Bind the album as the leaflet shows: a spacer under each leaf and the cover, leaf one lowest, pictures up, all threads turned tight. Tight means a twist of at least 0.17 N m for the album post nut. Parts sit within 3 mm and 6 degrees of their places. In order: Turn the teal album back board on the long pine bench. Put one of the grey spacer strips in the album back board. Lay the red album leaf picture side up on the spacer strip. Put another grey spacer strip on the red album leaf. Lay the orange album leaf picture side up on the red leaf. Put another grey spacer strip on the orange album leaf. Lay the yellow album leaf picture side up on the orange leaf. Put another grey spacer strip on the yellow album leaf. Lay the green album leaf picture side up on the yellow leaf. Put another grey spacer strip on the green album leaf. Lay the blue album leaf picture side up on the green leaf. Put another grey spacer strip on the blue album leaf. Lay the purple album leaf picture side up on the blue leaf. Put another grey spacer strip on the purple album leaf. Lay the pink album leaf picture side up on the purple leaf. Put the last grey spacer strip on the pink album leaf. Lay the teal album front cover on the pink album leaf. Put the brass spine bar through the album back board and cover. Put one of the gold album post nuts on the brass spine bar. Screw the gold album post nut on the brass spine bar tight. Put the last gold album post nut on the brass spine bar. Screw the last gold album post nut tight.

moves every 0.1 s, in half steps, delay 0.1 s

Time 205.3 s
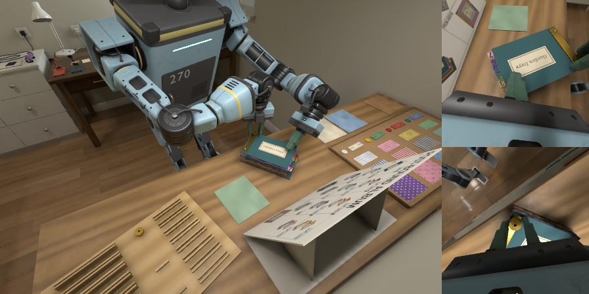C543 R531635409500600500594500534031e467588366 L559635387445572458454517587000e567611483

R500500500500392500500
R500502500500390502500
R501500498500390502500e502478493
R500500500502390500500
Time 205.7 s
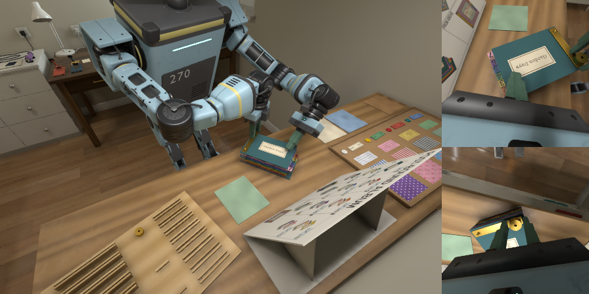C543 R531635409500600499538500592031e468583365 L559635387445572458454517587000e567611483

R500500500502390500500
R500500500500392502500e503480497
R500500500500392502500 L498506500
R502498500500390500500
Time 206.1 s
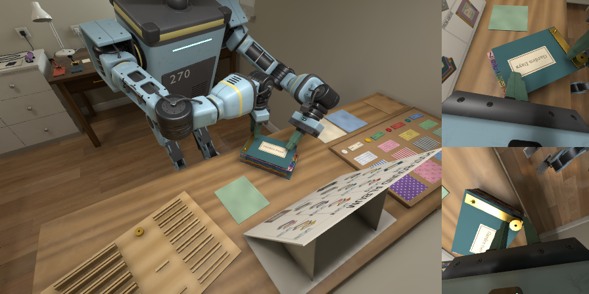C543 R531635409500600500457500590031e468579364 L559635387445572458454517587000e567611483

R500500500500390500500 L498508500
R500500500500390500500e503482497
R500500500500390500500
R500500500500392502500
